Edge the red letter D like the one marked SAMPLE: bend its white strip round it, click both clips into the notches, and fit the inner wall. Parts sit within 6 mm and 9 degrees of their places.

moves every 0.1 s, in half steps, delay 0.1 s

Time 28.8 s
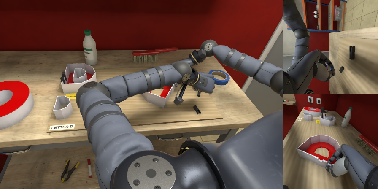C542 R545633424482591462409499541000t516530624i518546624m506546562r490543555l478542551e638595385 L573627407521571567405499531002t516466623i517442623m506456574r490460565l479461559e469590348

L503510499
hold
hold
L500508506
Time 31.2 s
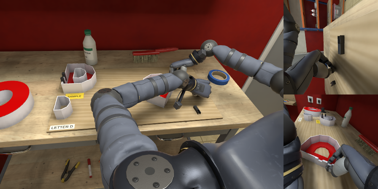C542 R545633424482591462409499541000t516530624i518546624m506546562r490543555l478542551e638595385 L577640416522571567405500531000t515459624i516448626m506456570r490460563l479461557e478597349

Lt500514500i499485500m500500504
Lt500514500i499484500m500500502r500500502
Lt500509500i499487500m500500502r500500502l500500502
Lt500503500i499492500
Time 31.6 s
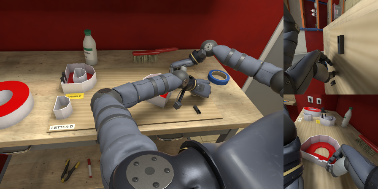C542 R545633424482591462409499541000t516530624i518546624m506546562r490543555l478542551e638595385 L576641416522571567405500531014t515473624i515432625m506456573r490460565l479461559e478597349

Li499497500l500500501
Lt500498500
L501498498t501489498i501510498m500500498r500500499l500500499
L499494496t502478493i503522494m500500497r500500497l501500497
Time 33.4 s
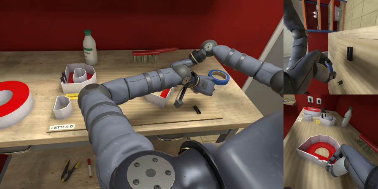C542 R545633424482591462409499541000t516530624i518546624m506546562r490543555l478542551e638595385 L573629407522571567405500531013t515473624i515434625m506456574r490460566l479461559e470592348

R491500514 L486500535500506500500
R483500526t501510498i501492497 L479500556500510500500
R478500535t501512497i501491496 L473500569500512500500
R477500539t502514496i502488495 L479500556500510500500
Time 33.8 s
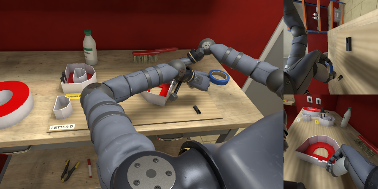C542 R542633429482591462409499541000t515531624i518546624m506546562r490543555l478542551e632595387 L570629417526571565407500537013t515473624i515434625m506456574r490460566l479461559e473592349

R477500537t502516495i502486494 L487500534500506500500
R482500528t503518494i503485493 L496500513
R488500517t503520493i503484492
R495500509t503518494i502487494
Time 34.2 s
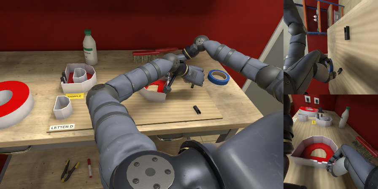C542 R538633435482591462409499541000t514531624i518545623m506546562r490543555l478542551e625594388 L568629422528571564408500540013t515473624i515434625m506456574r490460566l479461559e476593349

Rt504514496i502491496 L500500500
Ri502490496
Ri500489495
Ri497488494 L500500500
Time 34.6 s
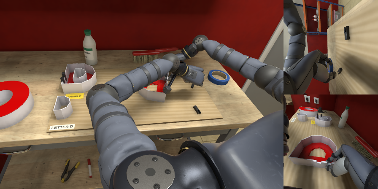C542 R538633436482591462409499541000t516532624i523545624m506546562r490543555l478542551e623593389 L568629422528571565408500540013t515473624i515434625m506456574r490460566l479461559e476593349

L503506505
Rt504514496i501489495 L504516512
L508526520502502501500
L513532525
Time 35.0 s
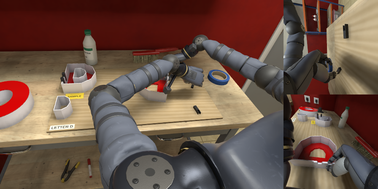C542 R538633436482591462409499541000t514532624i519546624m506546562r490543555l478542551e623593389 L569632424528571565408500540013t515473624i515434625m506456574r490460566l479461559e478595350

L513532525
L510530522t500495500i500503500e530510506
L506524519t500494500e523506506
Rt505512496i500487494e501494503 L506520515i500504500
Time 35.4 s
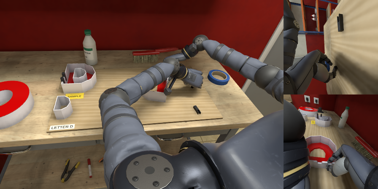C542 R538633436482591462409499541000t514532624i520546624m506546562r490543555l478542551e623593389 L571639429528571565408500540009t515470624i515436625m506456574r490460566l479461559e485598351

L505512510t500495500i500504500
R500500500 Lt500496500i500504500
L501502503t499496500i500504500
Lt500495500i501504500
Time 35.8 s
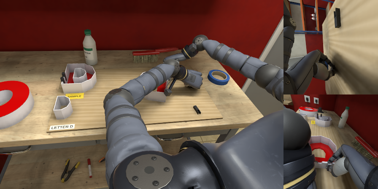C542 R538633436482591462409499541000t514532624i518546624m506546562r490543555l478542551e623593389 L572640431528570565408500540002t515465625i515440625m506456574r490460566l479461559e487599351

L500500500t500497499i500502499
Lt501493498i501506498m500500498r500500498l500499498
Lm500500497r500500497l500500497
Lt501493498i501508498m500500497
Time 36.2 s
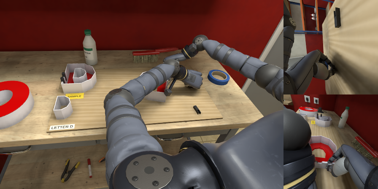C542 R538633436482591462409499541000t514532624i518546624m506546562r490543555l478542551e623593389 L572640431528570565408500540001t515464625i516440625m506456573r490460565l479461558e487599351

Lm500500497r500500497l501500498
Li501507498m500500497r500500497l501499498
L498498499m500500497l501499498
L499490497m500500497r500500497l500500498
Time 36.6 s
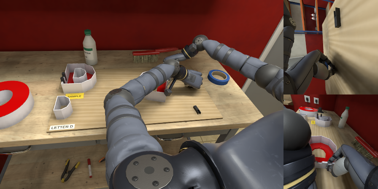C542 R538633436482591462409499541000t514532624i518546624m506546562r490543555l478542551e623593389 L572640431528570565408500540001t515464625i516441625m507456569r491460561l479460555e487599351

L499482496500498500500
L500468487496490501500m500500497r499499498l500499498
L502460475491482501500
L502462463486470504500
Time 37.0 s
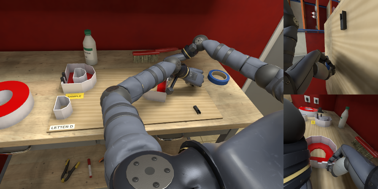C542 R538633436482591462409499541000t514532624i518546624m506546562r490543555l478542551e623593389 L572634428523573565406500534001t515464625i516441625m507456565r490459558l479459553e483594352

L502472454482462503500r500499499
L501474452479456501500e477448505
L497476453475450500500e486460504
L492476455475446498500e489474501
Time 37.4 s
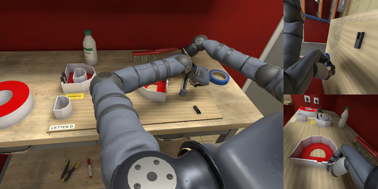C542 R538633436482591462409499541000t514532624i518546624m506546562r490543555l478542551e623593389 L571629418502582557400500503001t515464625i516441625m507456565r490459558l479459552e478583353

L481474460472442495500
L469470465469434492500
L460468468468428489500
L456468469470426484500
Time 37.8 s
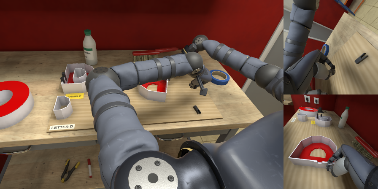C542 R538633436482591462409499541000t514532624i518546624m506546562r490543555l478542551e623593389 L564623409484592535410501457001t515464625i516441625m507456565r490459558l479459552e475580352

L453468470473426481500
L452470472474428477500e476494490
L454472479477428474500
L459478491480428470500
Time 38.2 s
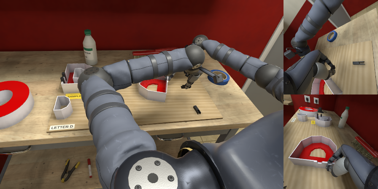C542 R538633436482591462409499541000t514532624i518546624m506546562r490543555l478542551e623592389 L554617403489599509445502417001t515464625i516441625m507456565r490459558l479459552e470580350

L465484505485428470500
L470492520489428469500
L476496528494428467500
L477498530499428466500e503524497
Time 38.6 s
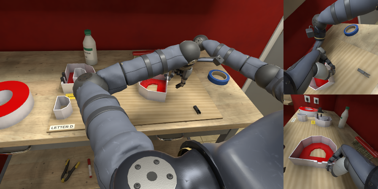C542 R538633436482591462409499541000t515532624i518546624m506546562r490543555l478542551e623593389 L548615406511599501495501400001t515464625i516441625m507456565r490459558l479459552e469585348

L477498530504428468500e505522497
L478498529509428467500t502493498r500499500e513524500
L481500527513428468500
L481500527518428472500
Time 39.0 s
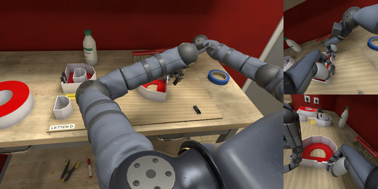C542 R538633436482591462409499541000t515532624i518546624m506546562r490543555l478542551e623593389 L544614413531594517547501412001t516464625i516441625m507456565r490458558l479459552e470590348

L483500526521428473500
L486500525525428476500
L486500525528428480500e549522512
L486502525528428484500e556516514
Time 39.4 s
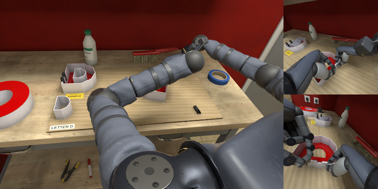C542 R538633436482591462409499541000t515532624i518546624m506546562r490543555l478542551e623593389 L540614419528582550586501449001t516464625i516441625m507456565r490458558l479459552e479597349

L488504523525438487500
L494508517521452492500
L496508511514468496500
L498508506507484498500
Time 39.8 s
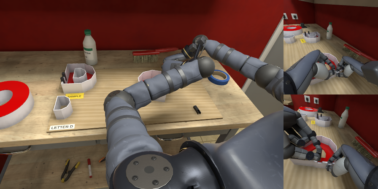C542 R538633436482591462409499541000t515532624i518546624m506546562r490543555l478542551e623593389 L538615424512571569599500483001t516464625i516441625m507456565r490458558l479459552e489600351

L497506501
hold
hold
hold
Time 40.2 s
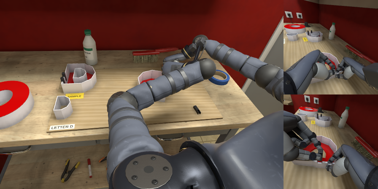C542 R538633436482591462409499541000t515532624i518546624m506546562r490543555l478542551e623593389 L538615424510571570599500485001t516464625i516441625m507456565r490458558l479459552e490601351

L500504500
L501508498501502503500
L503514497500504506500
L503518497498504506500
L503522499499502504500
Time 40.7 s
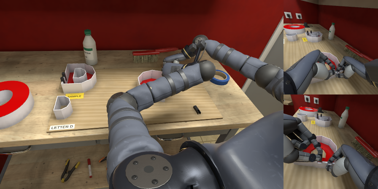C542 R538633436482591462409499541000t515532624i518546624m506546562r490543555l478542551e623593389 L538618424510571570599503483001t516464625i516441625m507456565r490458558l479459552e490602350

L503522499499502504500
L503522499e499504497
L501522498e499504497
L498520499t500493498
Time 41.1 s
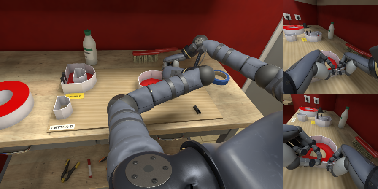C542 R538633436482591462409499541000t515532624i518546624m506546562r490543555l478542551e623593389 L538622424509572569598505482001t516464625i516441625m507456565r490458558l479459552e490603350

L500520500
L500516500
L500512500t500495498i501505498
Lt500498500i500502500
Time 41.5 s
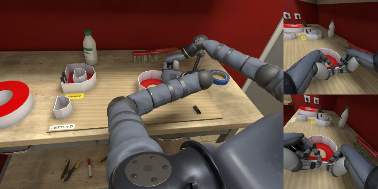C542 R538633436482591462409499541000t515532624i518546624m506546562r490543555l478542551e623593389 L538626424509572569598505482001t516464625i516441625m507456565r490458558l479459552e490605349

Lt500501500i500499500
Lt500502500i499498500
Lt500503500i499497500
Lt501504500i500496500
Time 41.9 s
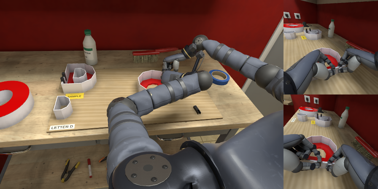C542 R538633436482591462409499541000t515532624i518546624m506546562r490543555l478542551e623593389 L538627424509572569598505482004t515466625i515439626m507456565r490458558l479459552e490605349

Lt500506500m500501504r500502503l500501503
Lm500501505r500503504l500501504
Lr500501506l500501502
Ll500500502
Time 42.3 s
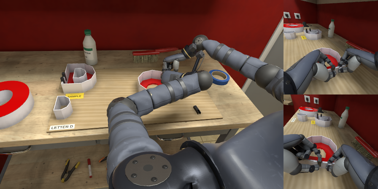C542 R538633436482591462409499541000t515532624i518546624m506546562r490543555l478542551e623593389 L538627424509572569598505482010t516471625i515435626m507457568r490460560l479460555e490605349

Lm500500502r500499503l500500502
Lr500500502
Lm500500502l500500502
Lm500500502
Lm499500502
Lm499500502l500500501
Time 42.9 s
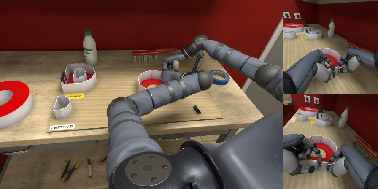C542 R538633436482591462409499541000t515532624i518546624m506546562r490543555l478542551e623593389 L538627424509572569598505482011t515472625i516435626m506457574r490460566l478460559e490605349

Lm500499502
Rt505510497i501491496 Ll501501501
Rt501503499i500497499 L499490496
Rt500499500i500501500 L499478491
Rt500498500i500502501 L496464486500502500500
R500498500t500497500i500503501 L490456480500506500500e476482503
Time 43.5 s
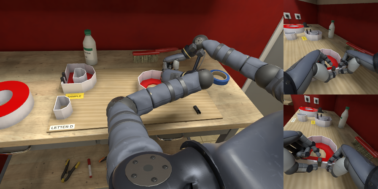C542 R538633436482591462409499541002t514529624i518546624m506546562r490543555l478542551e623593389 L538622422509572569598505482011t515472625i516435626m507456574r490460566l479461560e489604349

R501490503t501497500i500505501 L470458475496518501500e441480493
R501478504t501490500i498522500m500499505r500498504l501498502 L449470475491532503500e409482476
R502460507t501493501i497520501m500499506l501497503 L427486474487548506500e376484453
R504446506498498499500t500498500i497514499m500498508r500498507l500499504 L414496472485558508500e359480430
